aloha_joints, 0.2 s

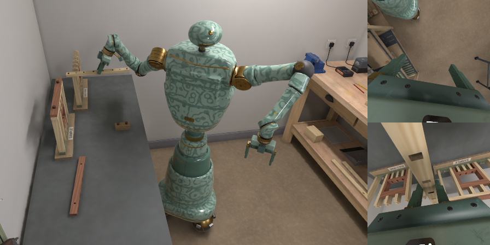R joints 144 147 -83 133 135 -164 95, 94 -613 1138, 26 -38 -89, 83 56 0, 31. L joints -17 125 -16 126 111 -47 46, 310 422 1008, 0 0 -100, 1 100 0, 110. Torso joints 403. Base. Camera 1488 399 2021, -76 -25 -60, -35 93 7
[-0.298, 2.174, -0.272, 2.196, 1.941, -0.823, 0.796, 1.00, 2.520, 2.566, -1.452, 2.318, 2.352, -2.862, 1.666, 0.28, 0.403, 0.000, 0.000, 0.000]

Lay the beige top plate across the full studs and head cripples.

[-0.297, 2.173, -0.272, 2.196, 1.941, -0.823, 0.796, 1.00, 2.429, 2.560, -1.436, 2.289, 2.195, -2.781, 1.795, 0.19, 0.403, 0.000, 0.000, 0.000]
